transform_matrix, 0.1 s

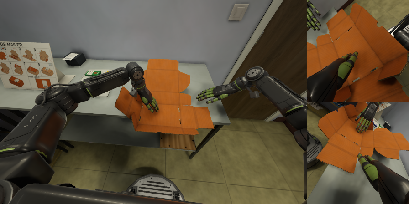R 551 -315 858, -3 -8 -100, 20 98 -9, 30, tips 56 104 74, 27 143 96, 5 154 102, -18 144 97, -40 124 84. L 484 121 860, -5 45 -89, -8 89 45, 30, tips 55 -104 74, 27 -143 97, 5 -154 101, -18 -145 97, -39 -120 89. Base. Head 6 49. Camera 101 6 1350, 66 7 -75, 10 -99 0
right matrix: -0.980 0.196 -0.026 0.551 0.198 0.977 -0.083 -0.315 0.009 -0.087 -0.996 0.858; gripper: 0.030; thumb: 0.056 0.104 0.074; index: 0.027 0.143 0.096; middle: 0.005 0.154 0.102; ring: -0.018 0.144 0.097; little: -0.040 0.124 0.084
left matrix: -0.996 -0.078 -0.048 0.484 -0.091 0.888 0.450 0.121 0.008 0.452 -0.892 0.860; gripper: 0.030; thumb: 0.055 -0.104 0.074; index: 0.027 -0.143 0.097; middle: 0.005 -0.154 0.101; ring: -0.018 -0.145 0.097; little: -0.039 -0.120 0.089
base: 0.000 0.000 0.000
head: 0.101 0.849

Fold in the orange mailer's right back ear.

right matrix: -0.974 0.226 -0.022 0.584 0.227 0.971 -0.068 -0.313 0.006 -0.071 -0.997 0.838; thumb: 0.056 0.104 0.075; index: 0.027 0.143 0.097; middle: 0.004 0.153 0.102
left matrix: -0.996 -0.079 -0.045 0.484 -0.091 0.889 0.448 0.122 0.005 0.450 -0.893 0.851; gripper: 0.029; index: 0.026 -0.144 0.096; middle: 0.005 -0.153 0.102; little: -0.040 -0.123 0.085
